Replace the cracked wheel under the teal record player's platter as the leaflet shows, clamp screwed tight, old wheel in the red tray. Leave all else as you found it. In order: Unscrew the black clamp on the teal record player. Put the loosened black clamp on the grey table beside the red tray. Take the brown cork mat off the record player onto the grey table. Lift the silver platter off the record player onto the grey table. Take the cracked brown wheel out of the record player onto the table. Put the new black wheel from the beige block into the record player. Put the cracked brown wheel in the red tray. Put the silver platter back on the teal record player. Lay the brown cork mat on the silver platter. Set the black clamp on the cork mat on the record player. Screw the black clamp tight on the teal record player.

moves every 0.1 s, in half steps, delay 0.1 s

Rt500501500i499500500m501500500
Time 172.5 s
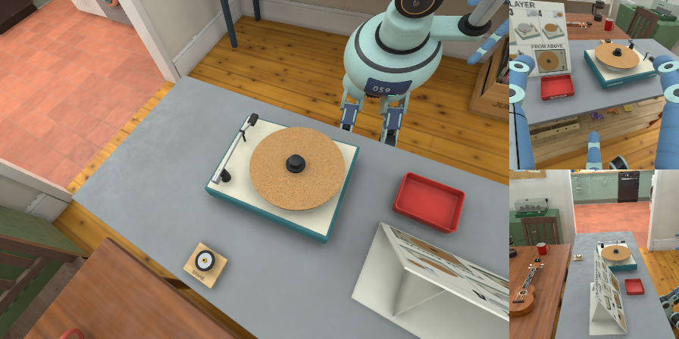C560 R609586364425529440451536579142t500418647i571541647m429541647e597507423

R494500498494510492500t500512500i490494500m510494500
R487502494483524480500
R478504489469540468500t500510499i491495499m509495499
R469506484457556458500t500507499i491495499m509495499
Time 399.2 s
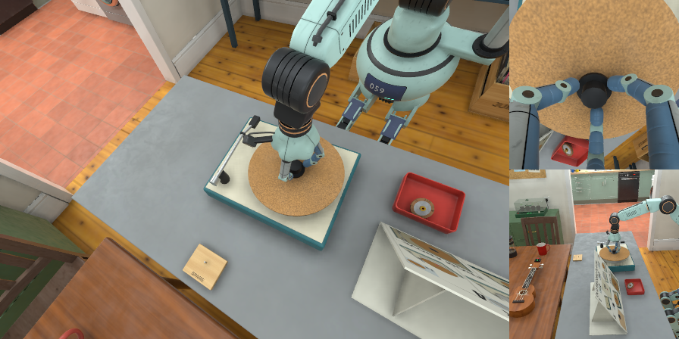C560 R506624319500600500549500587043t500470647i527513646m476517646e561536383

Ri500501500m500499500
hold
Ri500501500
hold
R500500500500496500500
R500500500502474501500
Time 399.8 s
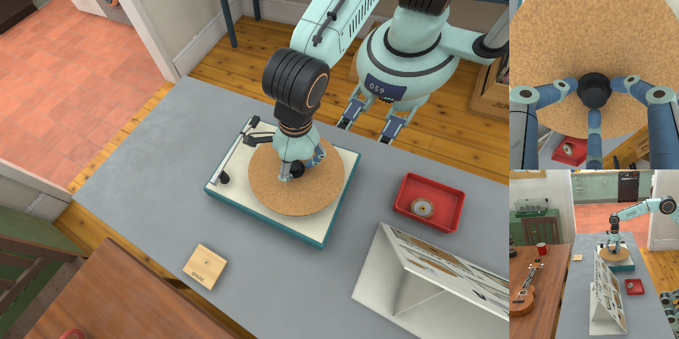C560 R506624319500600500548500588045t500469646i527515647m474516646e561536383

R500500500502446501500
R500500500500418500500
R500498500500400500500
R500498500500394500500
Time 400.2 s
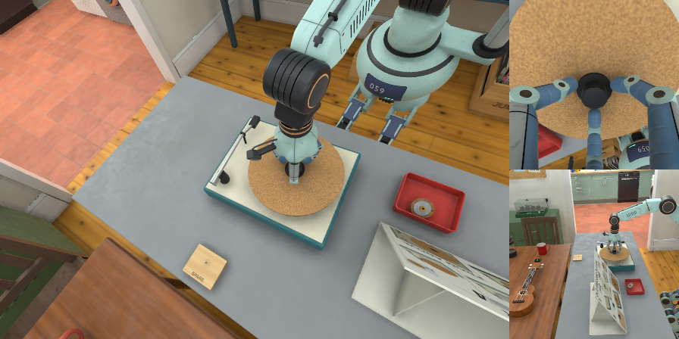C560 R506624319500600500503500600045t500469646i527515647m474516646e561536383

R500500500500392500500
R500500500500390500500
R500500500500390500500
R500500500500390500500
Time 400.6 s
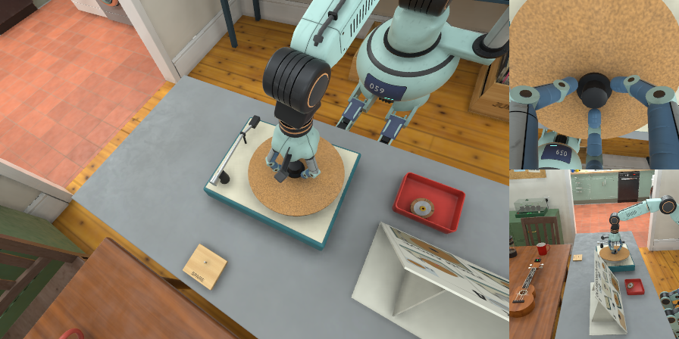C560 R506624319500600500430500571045t500469646i527515647m474516646e561536383

R500500500500396500500
R500500500502436501500
hold
R500500500501496498500
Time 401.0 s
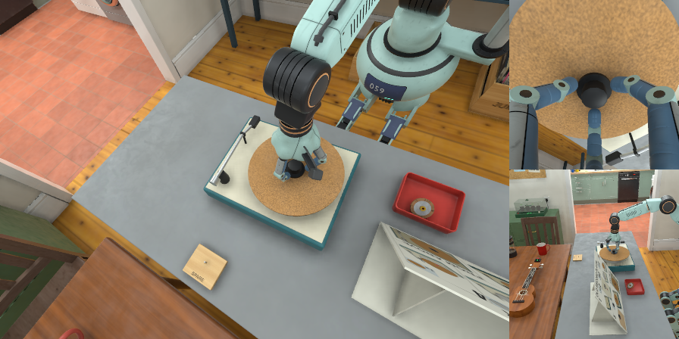C560 R506624319499600500402499519045t500469646i527515647m474516646e561536383

hold
hold
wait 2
Rt500505500i496498500m503498501
hold
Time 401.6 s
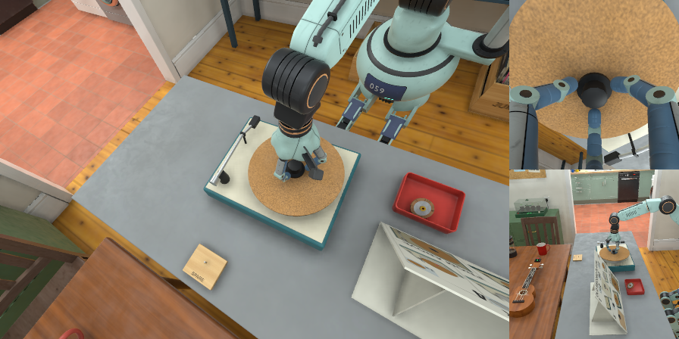C560 R506624319500600500402500519045t500469646i527515647m474516646e561536383

Rt500505500i496497500m503497500
Rt500505500i496497500m505497500
Rt500505500i496497500m505497500
Rt500505500i495498500
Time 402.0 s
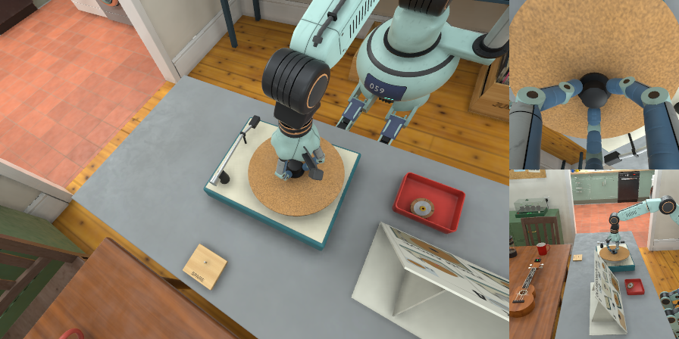C560 R506624319500600500402500519033t500476646i522512647m478513647e561536383

Rt500505500i495498500m505497500
Rt500499500i499500500m505497500
Rt500505498i493496497m507496497
Rt500516493i480489489m519489489
Rt500520490i475486485m523486485
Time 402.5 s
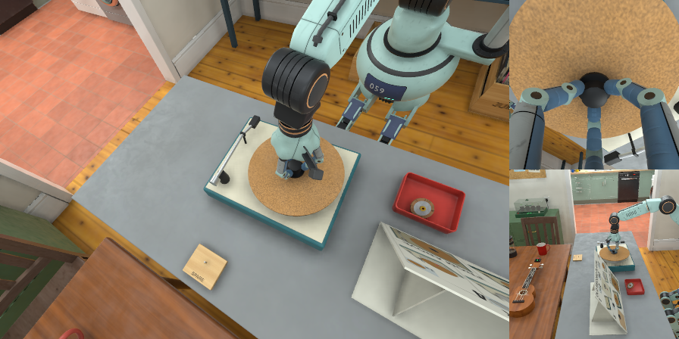C560 R506624319500600500402500519027t500479647i519511647m482511647e561536383

Ri477487486
Rm522487486
R498498499499514502500
R498498499499536502500
R500498500500550500500t500519490i476486485m523486485
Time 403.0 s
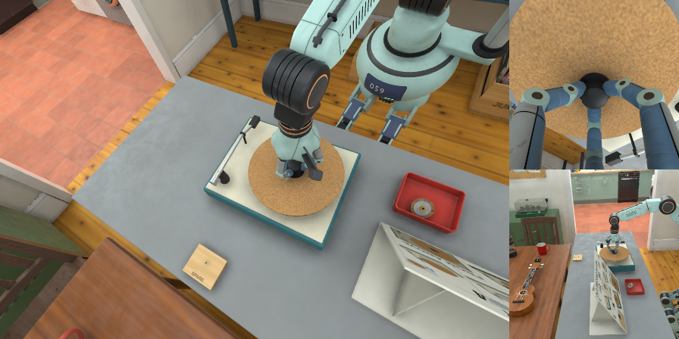C560 R506624319500600500402500522024t500480646i518510646m483511646e561536383

R498498499500556500500t500522488i471486482m524482482
R498498499500546500500t500524486i467487478m525479480
R497498497499524502500t500525485i464489477m524476479
Rt500525486m523474479
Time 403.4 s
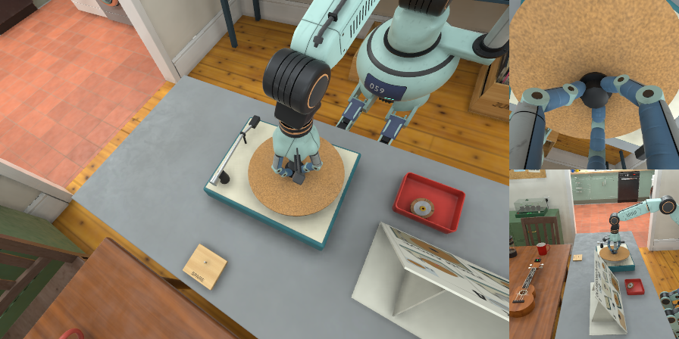C560 R506624319500600500416500555024t500480646i521505646m487515646e561536383

Ri465492479m523472479
R500496500500502500500
R500496500500518500500i465493479m522471479
R500496500500548500500i464494479m522470478
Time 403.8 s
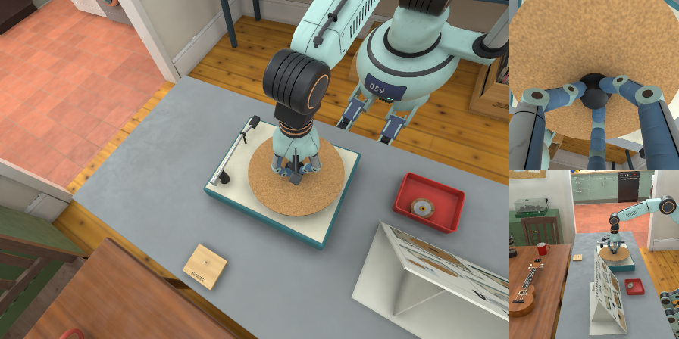C560 R506625319500600500418500558024t500481646i520504645m486515646e561536383

R500496500500552500500
R500496500500530500500t501525486i463498479m520467478
Rt501525486i463501480m519464477
hold
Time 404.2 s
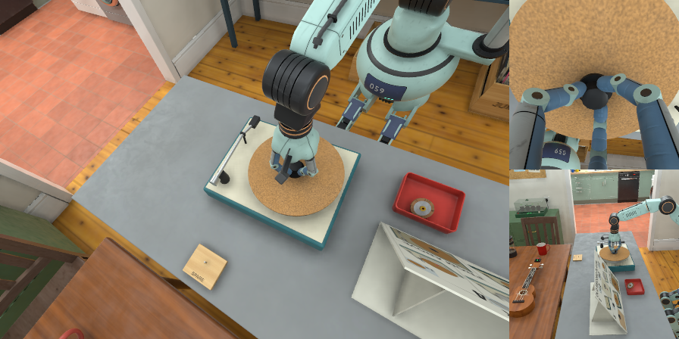C560 R506624319500600500436500577024t500481646i520501645m487517645e561536383

Rt501525486i462503480m519463477
Rt501513494i479499491m514481490
Rt500499500i500499500m501501500
Rt500498500i502501500m500502500
Rt500496500i503503500m497503500
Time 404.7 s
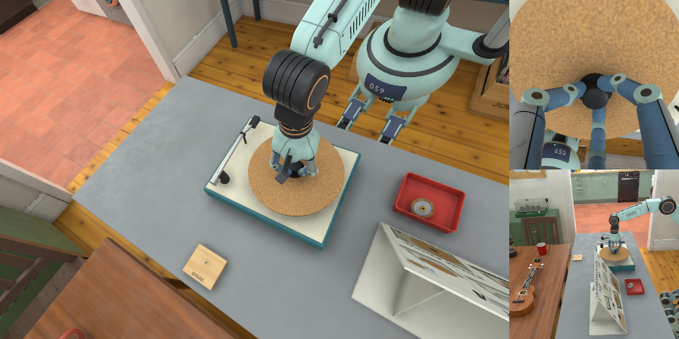C560 R506624319500600500436500577026t500480646i521501645m486517646e561536383

Rt500490500i508509500m490503500
Rt500484500i513513501m484505500
Rt500489500i508513501m486500500
Rt500495500i503509501
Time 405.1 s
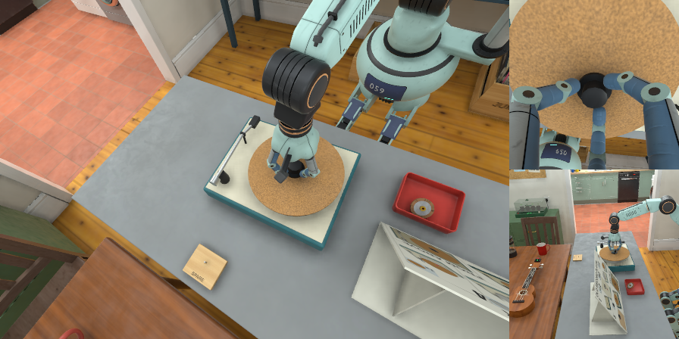C560 R506624319500600500437500577044t500469646i529508646m478520646e561536383

Ri499505500m497497500
hold
hold
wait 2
R500476500
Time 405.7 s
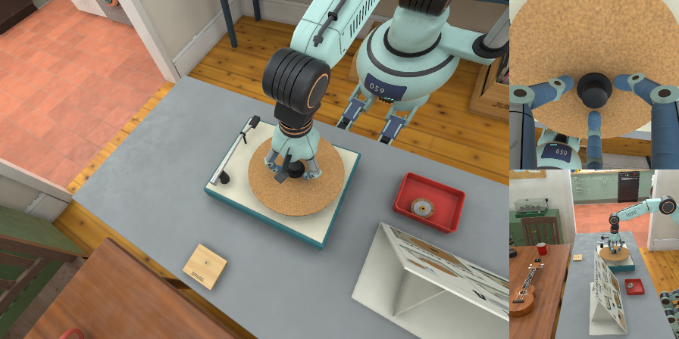C560 R506624319500600500437500577055t500464646i531517646m469518646e561536383

R500450500
R500424500499500502500
R500410503493500505500
R505398507488496511500
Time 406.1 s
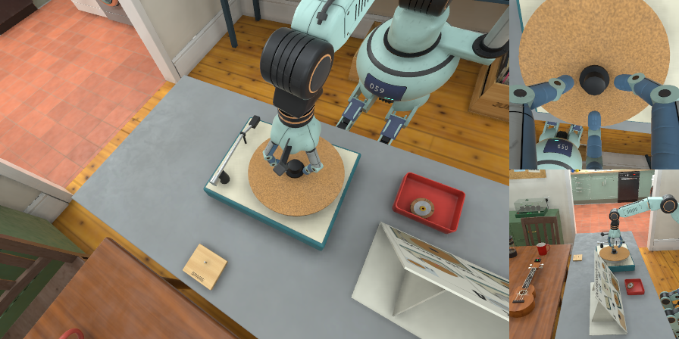C560 R506614319500600500437500577055t500464646i531517646m469518646e563534384

R511398512485492514500
R520408523480484520500
R530432533478476526500
R536466541478474529500
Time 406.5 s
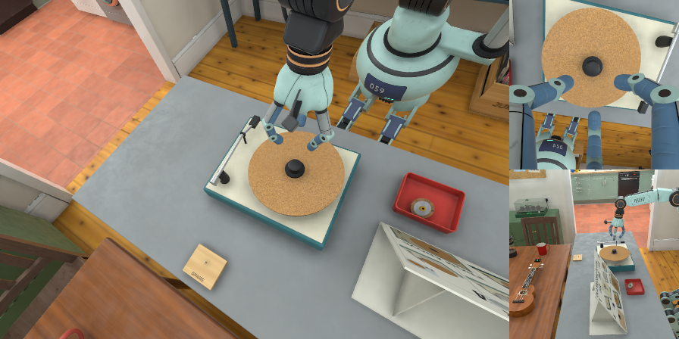C560 R508593321489599488432502573055t500464646i531517646m469518646e572522395

R537498542480476530500
R537520542482480527500
R536530541486482522500
R530528533490486518500
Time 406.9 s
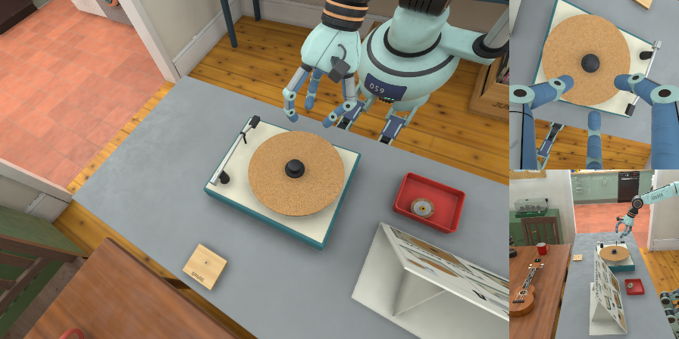C560 R515591330472591469420496560055t500464646i531518646m469518646e588510413

R522522524494490513500
R511512512
R502504504
R500502500500500500500
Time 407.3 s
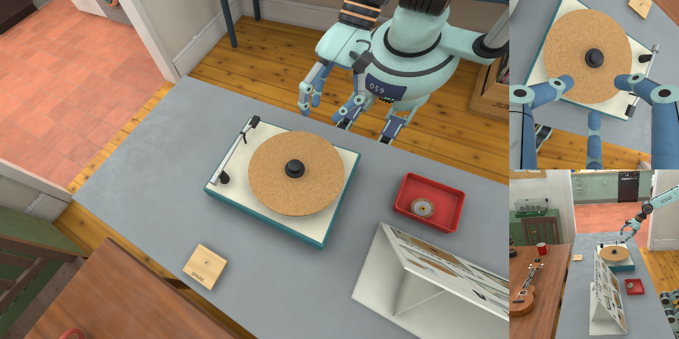C560 R520595335466586462416491554055t500464646i531518646m469518646e594507420

hold
hold
hold
hold
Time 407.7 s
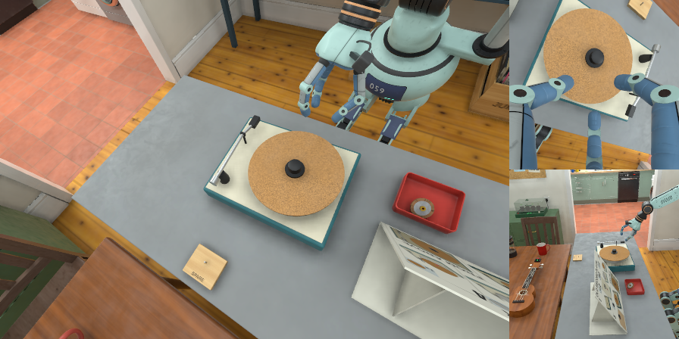C560 R520595335466586462416491554055t500464646i531518646m469518646e594507420

hold
hold
hold
hold
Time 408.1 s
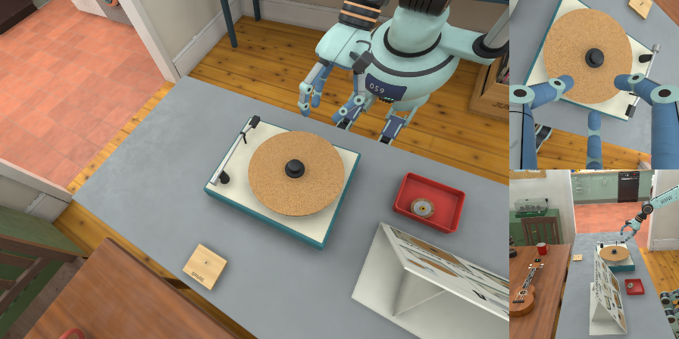C560 R520595335466586462416491554055t500464646i531518646m469518646e594507420

hold
hold
hold
hold
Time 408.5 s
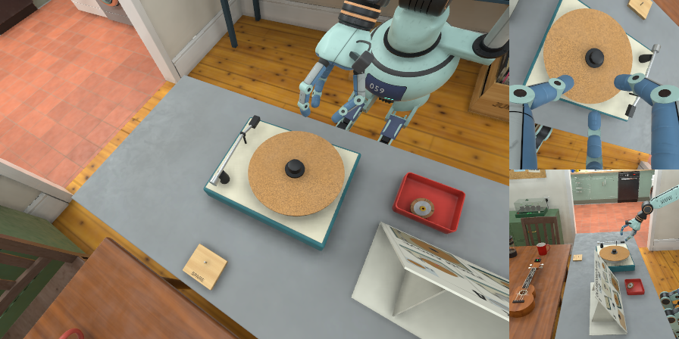C560 R520595335466586462416491554055t500464646i531518646m469518646e594507420

done
